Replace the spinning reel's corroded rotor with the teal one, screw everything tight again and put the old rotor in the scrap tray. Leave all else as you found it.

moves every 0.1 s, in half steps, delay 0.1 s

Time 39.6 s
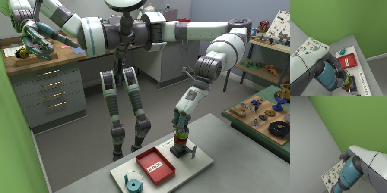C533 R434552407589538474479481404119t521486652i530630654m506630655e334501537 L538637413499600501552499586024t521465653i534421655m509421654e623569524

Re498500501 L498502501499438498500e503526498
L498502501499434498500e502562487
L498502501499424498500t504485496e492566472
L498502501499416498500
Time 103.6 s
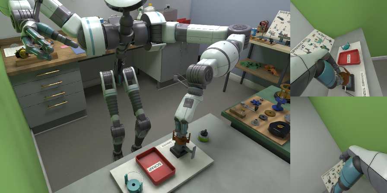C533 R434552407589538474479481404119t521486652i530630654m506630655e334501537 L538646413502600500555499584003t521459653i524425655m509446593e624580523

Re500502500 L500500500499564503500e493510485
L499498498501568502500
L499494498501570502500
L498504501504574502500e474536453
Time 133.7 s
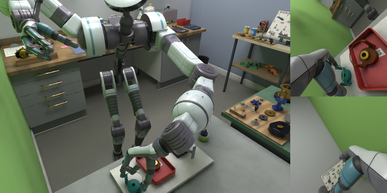C533 R434552407589538474479481404119t521486652i530630654m506630655e334501537 L487664369471585457583501445049t521490653i522396655m509446593e570615474

Lt500496500i500505500
Lt500499500i500502500
Lt500495500i500505500m500500498
Lt501492500i501508500m500501496
L500496500t501491500i501509500
L500488500t500490499i501510499m500500496
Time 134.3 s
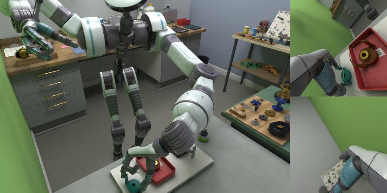C533 R434552407589538474479482404119t521486652i530630654m506630655e334501537 L487664369471585457583501445046t522489653i522399655m509446590e570614474

L500472500m500500496
L500458500500498500500m500500496
L501448502500492500500t500490500m500500496
L504440507500484500500e534468510
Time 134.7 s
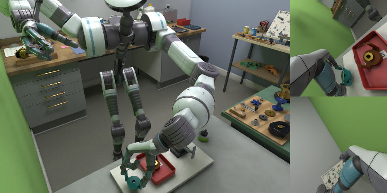C533 R434552407589538474479482404119t521486652i530630654m506630655e334501537 L487656369472585456585501447045t521489653i522399654m509446585e572611474

L510440513499470498500m500500496e556462522
L517444520500458500500e570462534
L525452529500448500500m500500497e580460547
L534460536498442501500m500499498e583452552
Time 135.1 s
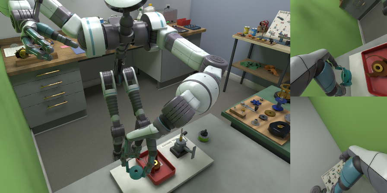C533 R434552407589538474479482404119t521486652i530630654m506630655e334501537 L492644372487586450597499474046t521489653i522399654m509446581e586602481

L537468541498440501500e581438556
L540472543499442503500
L539472544499444503500m500499499
L540476543501446502500e544486541
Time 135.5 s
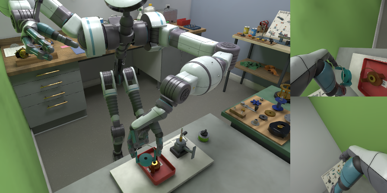C533 R434552407589538474479482404119t521486652i530630654m506630655e334501537 L501638381509585449598500518046t521489653i522399654m509445579e601589492

L542474542500444500500e532530534
L548476544500440500500e524532528
L550472544500436500500e522506524
L552472548500442500500e521488522
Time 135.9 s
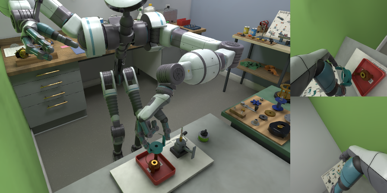C533 R434552407589538474479481404119t521486652i530630654m506630655e334501537 L512632391530585457582501558046t521489653i522399654m509444579e607593499

L554474549502452499500e521482522
L557478552501466497500e531484535
L561482554501480497500
L560486552502490499500
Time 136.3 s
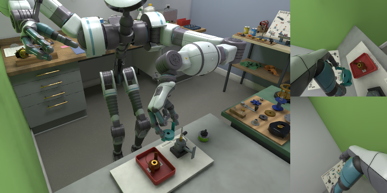C533 R434552407589538474479482404119t521486652i530630654m506630655e334501537 L524627403540585466564501577046t521489653i522399654m509444579e614590506

L556492550
L547496542
L538500531e525494541
L524504520
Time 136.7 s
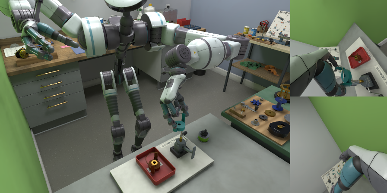C533 R434552407589538474479481404119t521486652i530630654m506630655e334501537 L535626412540585467563501578046t521489653i522399654m509444579e621590518

L514504512
L507502507
L504500502502498499500
hold
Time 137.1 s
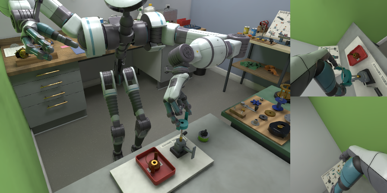C533 R434552407589538474479481404119t521486652i530630654m506630655e334501537 L537626414541585467562500578046t521489653i522399654m509444579e622590520

hold
hold
L501500497
L503500493
L501504495
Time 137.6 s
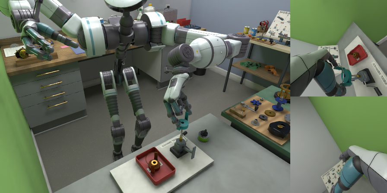C533 R434552407589538474479481404119t521486652i530630654m506630655e334501537 L537626413541585468562500578046t521489653i522399654m509444579e622589520

L501508497
L500510500
L500510500
L498512501
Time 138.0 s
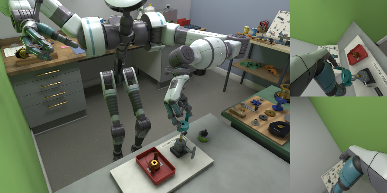C533 R434552407589538474479482404119t521486652i530630654m506630655e334501537 L537628413541585468562500578046t521489653i522399654m509444579e622591520

L498512501
L500512500
L500510500
L500510500
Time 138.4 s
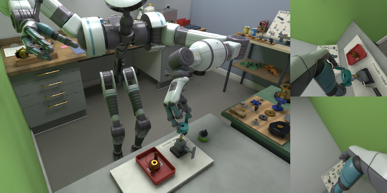C533 R434552407589538474479482404119t521486652i530630654m506630655e334501537 L537631413541585468562500578046t521489653i522399654m509444579e622592520

L500510500
L500512500
L500512500
L500512500
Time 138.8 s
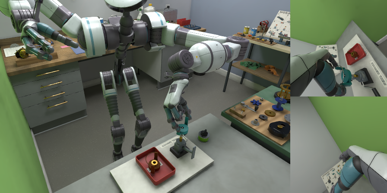C533 R434552407589538474479482404119t521486652i530630654m506630655e334501537 L537633413541585468562500578046t521489653i522399654m509444579e622594520

L500512500
L500512500t502489500
L500512500
L500510500e501502502
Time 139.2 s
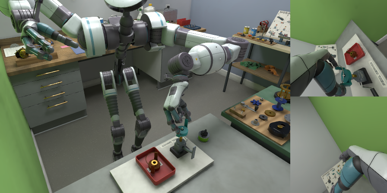C533 R434552407589538474479482404119t521486652i530630654m506630655e334501537 L537636413541585468562500578046t522488653i522399654m509444579e622595520

L500510500e501500502
L500510500e501502502
L500512500t500490500e501506502
L500512500e501504502
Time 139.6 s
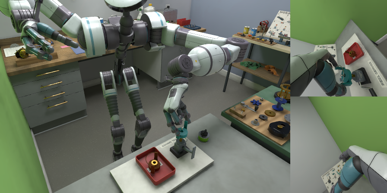C533 R434552407589538474479482404119t521486652i530630654m506630655e334501537 L537638413541585468562500578046t522488653i522399654m509444579e622596520

L500510500
L500510500
L500512500
L500512500
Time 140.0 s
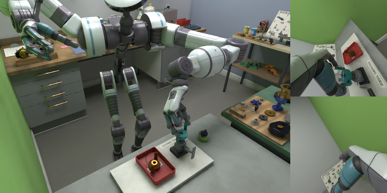C533 R434552407589538474479481404119t521486652i530630654m506630655e334501537 L537641413541585468562500578046t522488654i522399654m509444579e622597521

L498512501
L498512501
L500512500
L500512500
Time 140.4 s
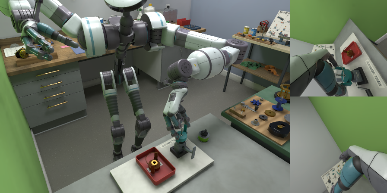C533 R434552407589538474479482404119t521486652i530630654m506630655e334501537 L537643413541585468562500578046t522489654i522399654m509444579e622598521

L500510500
L500510500
L500512500
L500512500t499490499
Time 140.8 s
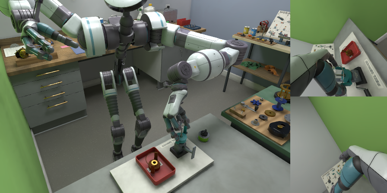C533 R434552407589538474479481404119t521486652i530630654m506630655e334501537 L537646413541585468562500578046t522489654i522399654m509444579e622600521

L500512500
L500512500
L500512500
L500500500
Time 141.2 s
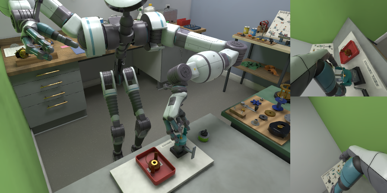C533 R434552407589538474479481404119t521486652i530630654m506630655e334501537 L537648413541585468562500578046t520489653i521399654m509444579e622601521

hold
hold
hold
hold
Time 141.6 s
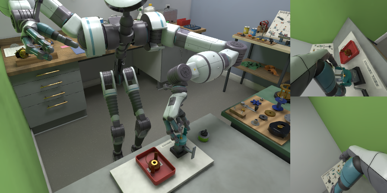C533 R434552407589538474479482404119t521486652i530630654m506630655e334501537 L537648413541585468562500578046t520489653i521399654m509444579e622601521

hold
Lt502491500i501508500
Lt501496500i501504500
Lt499500500i500499500
Lt499501500
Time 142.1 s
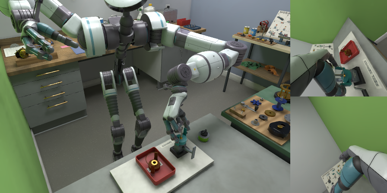C533 R434552407589538474479481404119t521486652i530630654m506630655e334501537 L537648413541585468562500578047t521489653i522398654m509444579e622601521

hold
Lt500501500i500499500
Lt500502500i500498500
Lt500504500i500496500
hold
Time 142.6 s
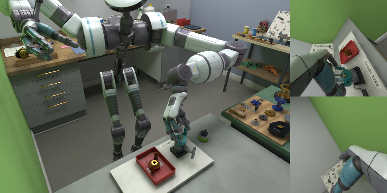C533 R434552407589538474479481404119t521486652i530630654m506630655e334501537 L537648413541585468562500578051t520491653i521396654m509444579e622601521

Lt501501500i500497500m500501505
Lt501498500i500499500m500502508
L500494500m500502509
L500486500500502500500i500502500m500500510
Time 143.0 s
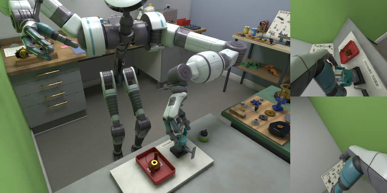C533 R434552407589538474479481404119t521486652i530630654m506630655e334501537 L537648413541585468562500578052t521493653i521393654m509446585e622601521

L500474500501506502500t501496500i500505500
L497466499503514505500t501494500i500506500
L496460498507526512500t500491500i500506500
L496458493510536517500t500494500i500506500
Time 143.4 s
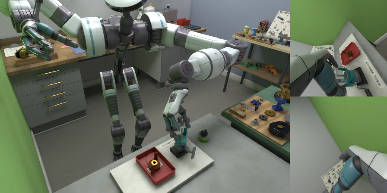C533 R434552407589538474479482404119t521486652i530630654m506630655e334501537 L536642413536587466568500573045t522488653i521398654m509446593e623597523

L494460490512546520500t500493500i500505500e506498513
L492464486516554523500t500496500i500505500e495540499
L489474481520558525500t500494500i500504500e480554475
L481484476523560526500i500504500
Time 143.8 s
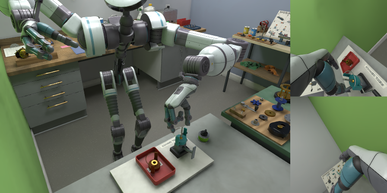C533 R434552407589538473479481404119t521486652i530630654m506630655e334501537 L534634411511594467589505545035t521481653i521405654m509446593e622602522

L474492469523560523500t500494500i500504500
L466500464525560522500t500497500i500504500
L462512460526556519500t500497500i500504500
L458520458525552515500t500497500i500504500
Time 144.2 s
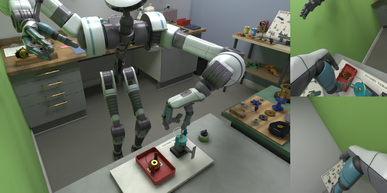C533 R434552407589538473479481404119t521486652i530630654m506630655e335500537 L527633405484597485598517505027t521475653i522409654m509446593e609608504

L454532455521544511500t500496500i500504500
L450544456516532507500e407508414
L451560457509518504500i500503500m500500499e423510435
L457568461504508500500t500501500i500499500m499500500
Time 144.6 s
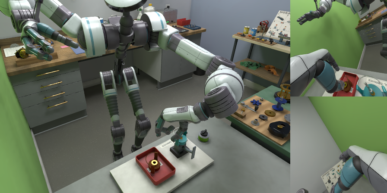C533 R434552407589538473479482404119t521486652i530630654m506630655e335501537 L517640396474596504594526480022t521472653i522413654m509446593e590611486

L469568472502504499500t500501500i500499500
L480562482t500496500i500503500m500500499
L491548489t500498500i500501500m501500500
L495532496t500497500i500503500
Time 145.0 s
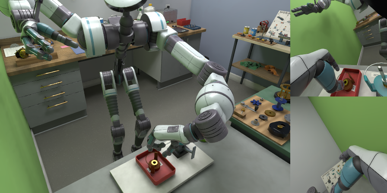C533 R434552407589538474479482404119t521486652i530630654m506630655e335501537 L511654391474596506594527477020t521471653i523414655m508446592e582617482

L498516501t500501500i500499500m500500501
hold
Li500498500
hold
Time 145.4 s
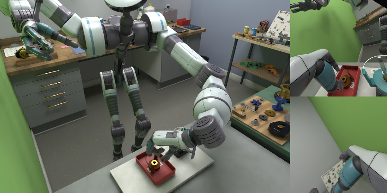C533 R434552407589538474479481404119t521486652i530630654m506630655e334501537 L510657390474596506594527478020t521470653i523414655m509446593e582618482

hold
L499508498500498500500
L496516498500496500500e503500501
L496528498
L497536499500496500500t500499500
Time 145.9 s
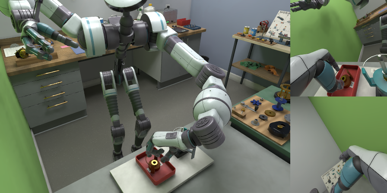C533 R434552407589538474479482404119t521486652i530630654m506630655e334501537 L510659390474596505594527479021t521471653i523413655m509446593e582618482

L497540499t500498500i500501500
L500536500t500499500i499499500
L500524500499500498500t500498500i500502500
L502512499t500497500i500503500m500500499
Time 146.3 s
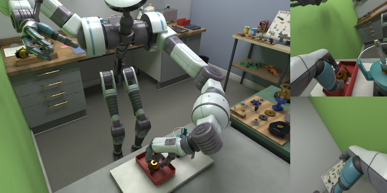C533 R434552407589538474479482404119t521486652i530630654m506630655e334501537 L510667390474596505594527480020t521469653i522413655m509446593e581622483

L503506498499500494500t500494499i501507499m500500496
L503500498498500489500t501494499i501506499m500501496
L503498501496500486500t500492498i501508498m500500496
L501500502495500484500i501507499m500500496
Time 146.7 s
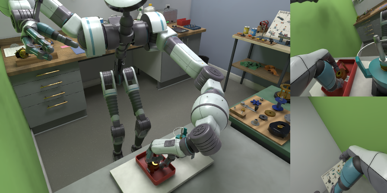C533 R434552407589538474479481404119t521486652i530630654m506630655e334501537 L510668390479598504596521480012t522464652i523418654m509446589e581620483

L500500500498500485500t500495499i501506499m500500496
L500502500498500489500i501506499m500500496
Li501507499m500500496
L502504499501500497500t501495499m500500496
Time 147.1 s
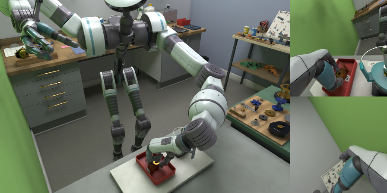C533 R434552407589538474479481404119t521486652i530630654m506630655e334501537 L510667390487599502597513480009t521462652i523419654m509446585e582618482

Lm500500496
Lm500499497
Lm500499498
Lt501496500m500498498
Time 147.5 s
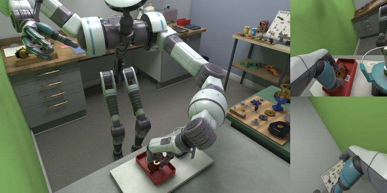C533 R434552407589538474479481404119t521486652i530630654m506630655e334501537 L511667390488599502597512480009t522462652i523420654m509445580e582618482

Lm500499499
L503502501
L503498501
L502488499t500495499e504488500
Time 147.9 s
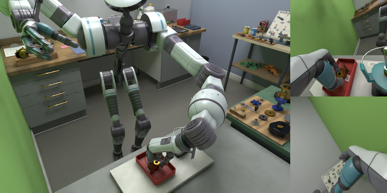C533 R434552407589538474479481404119t521486652i530630654m506630655e334501537 L511667390488599502597512480010t522462653i523420654m509444579e582618482

L502474499t500496499i501503500e506480499
L503458501500502500500t500498499i500501500m500501502
L504444502500504500500m500501504
L505430509500512500500m500501505
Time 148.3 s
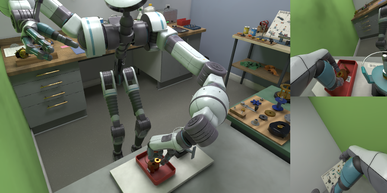C533 R434552407589538474479481404119t521486652i530630654m506630655e334501537 L511660390488599502597512479010t522463653i523420655m509445580e583613481

L509422515500520500500t500497500e501458490
L518418526500532500500i500503500e501450490
L532420537500540500500t500496499i501504499
L549434545502542499500i501505499
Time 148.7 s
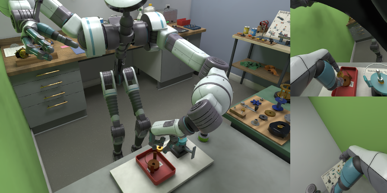C533 R434552407589538474479482404119t521486652i530630654m506630655e334501537 L515643394489599503592512462009t522462653i523420655m509445584e584604480

L562450551502538499500t500495499m500500499
L567468553503528501500t500494499i500505499m500500498e534484521
L568484550504518500500i500506499m500500497e542490531
L560494545503510498500m500499497e541498533
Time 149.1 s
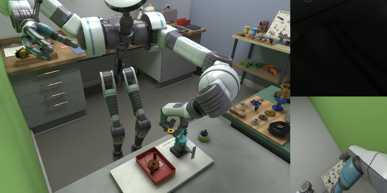C533 R434552407589538474479481404119t521486652i530630654m506630655e334501537 L528634405490599506580512441009t522462653i523420655m509445583e591601485

L550502535502504499500t501493498i501507498m500499497e539492530
L533504524e532484525
L521504515i501506499e520482514
L511502507t500496499i500503499m500500501e511490510
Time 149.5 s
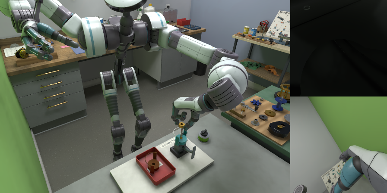C533 R434552407589538474479481404119t521486652i530630654m506630655e334501537 L537634412490599506578512439009t522462653i523421654m509444579e598598490

Lt500497500i500503500m500501503e504496502
Lm500501504
Lm500501504
hold
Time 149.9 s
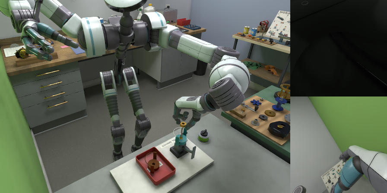C533 R434552407589538474479482404119t521486652i530630654m506630655e334501537 L538634413490599507578512439009t522462653i523420655m509445582e599598491

L498500504
L498500508
L497502511
L497502511
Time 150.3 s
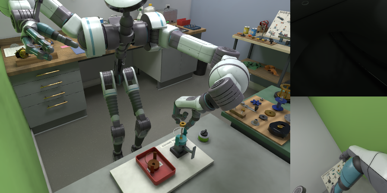C533 R434552407589538474479482404119t521486652i530630654m506630655e334501537 L537634414491599507578512439009t522462654i523420655m509446584e600598492

L499506505
L499508503
L500510500
L500510500
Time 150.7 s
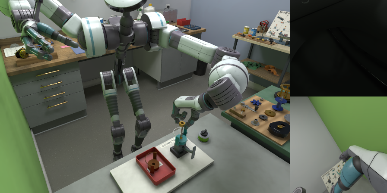C533 R434552407589538474479481404119t521486652i530630654m506630655e334501537 L537636415491599507578512439009t522462654i523420655m509446584e600599492

L500512500
L500512500
L500512500t501495499i501505499m500500501
L499510498
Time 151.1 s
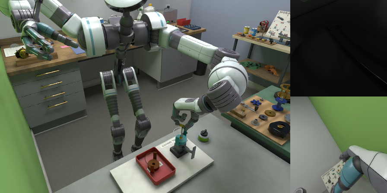C533 R434552407589538474479481404119t521486652i530630654m506630655e334501537 L537638415490599507578512439008t522462653i523421655m509446584e600601492

L499510498
L500512500
L500512500
L500512500
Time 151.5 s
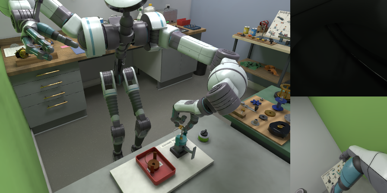C533 R434552407589538474479482404119t521486652i530630654m506630655e334501537 L537640415490599507578512439007t522461653i524421655m509446585e600602493

L500512500
L500512500
L500510500
L500500500
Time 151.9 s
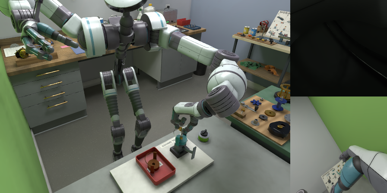C533 R434552407589538474479481404119t521486652i530630654m506630655e334501537 L537643415490599507578512439007t522461653i524421655m509446585e600603493

hold
hold
hold
hold
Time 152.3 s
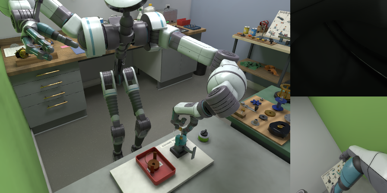C533 R434552407589538474479481404119t521486652i530630654m506630655e334501537 L537643415490599507578512439007t522461653i524421655m509446585e600603493

hold
hold
L499494498
L499488498500498500500
L500482500500490500500
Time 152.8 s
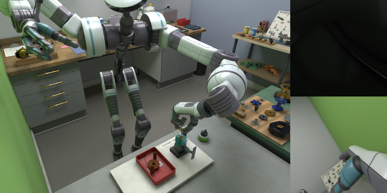C533 R434552407589538474479482404119t521486652i530630654m506630655e334501537 L537642415490599507579512439007t522461653i524421655m509446585e600603493

L500478500500480500500
L500474500500468500500
L499474498500456500500
L500478500501450502500e541494545
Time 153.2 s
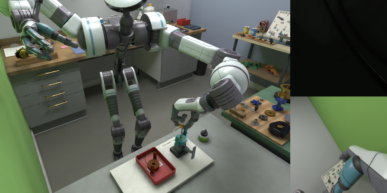C533 R434552407589538474479482404119t521486652i530630654m506630655e334501537 L537636414490599505590511459007t522461653i524421655m509446585e605602498

L500482500501450502500e541490545
L503484498498450501500t500494499i501506499m500500499
L504490495498450501500t500494498i501507498m500499498
L507494496499450503500t500493498m500499497
